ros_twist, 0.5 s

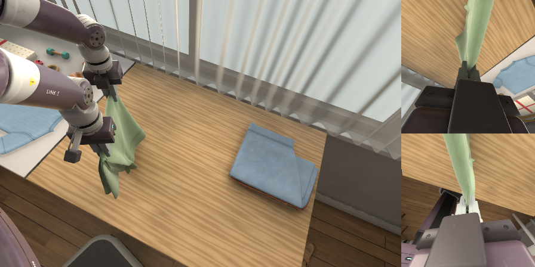R 395 43 276, -1 0 -100, 73 -69 0, 9. L 532 185 276, 0 0 -100, -73 69 0, 8. Base. Camera 311 -338 847, 44 33 -83, 65 -76 5

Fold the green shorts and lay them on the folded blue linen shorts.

right_twist: {linear: {x: 0.057, y: -0.037, z: 0.011}, angular: {x: -0.04, y: -0.05, z: 0.47}}
right_gripper: {position: 0.004}
left_twist: {linear: {x: -0.017, y: 0.018, z: 0.011}, angular: {x: -0.02, y: -0.04, z: 0.47}}
left_gripper: {position: 0.005}
cmd_vel: {linear: {x: 0.000, y: 0.000}, angular: {z: 0.000}}
